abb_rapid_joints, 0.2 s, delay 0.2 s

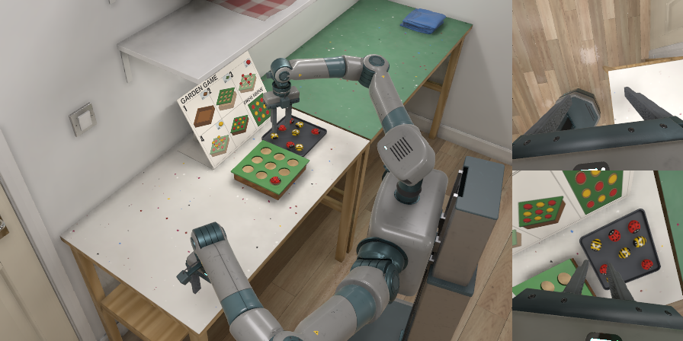R joints 110 62 -102 97 -79 95 -99, 586 -434 86, -1 1 -100, -73 -69 0, 44. L joints -24 115 40 119 117 -90 -61, 446 411 172, 0 0 -100, 97 -24 0, 128. Torso joints 504. Base. Camera 26 1073 1390, 29 -66 -69, -92 -39 -2
T_ROB_R: MoveAbsJ [109.9,61.6,-101.5,96.8,-79.3,94.7,-98.7], vmax, fine, tool0;
T_ROB_R: g_MoveTo 43.9;
T_ROB_L: MoveAbsJ [-23.8,115.3,40.3,118.8,116.7,-90.3,-61.0], vmax, fine, tool0;
T_ROB_L: g_MoveTo 128.0;
Set_torso [503.7];
Set_base [0.0,0.0,0.0];

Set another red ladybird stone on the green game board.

T_ROB_R: MoveAbsJ [107.6,63.3,-101.9,85.3,-82.5,94.4,-111.9], vmax, fine, tool0;
T_ROB_L: MoveAbsJ [-23.7,115.3,40.3,118.8,116.7,-90.4,-61.1], vmax, fine, tool0;
Set_base [-0.1,0.1,0.0];
